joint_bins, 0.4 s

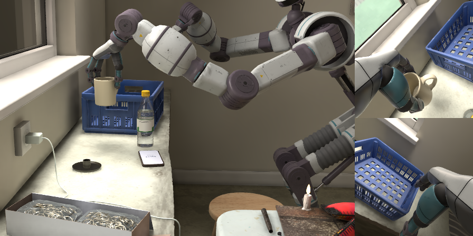R joints 107 44 -52 118 -127 99 -123, 752 -152 927, 0 0 -100, 100 0 0, 119, tips 21 -14 152, 30 130 154, 6 130 155. L joints 100 33 -21 69 56 -89 -20, 956 370 899, 0 0 -100, -87 50 0, 69, tips 21 -12 153, 30 -100 154, 6 -104 155. Torso joints 249. Camera 706 2056 1181, -1 -97 -24, -100 0 2

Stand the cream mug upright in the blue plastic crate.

128 128 128 128 128 128 128 255 128 128 128 128 128 128 128 128 128 136 115 117 148 122 118 159 117 128 128 128 128 128 128 128 128 128 127
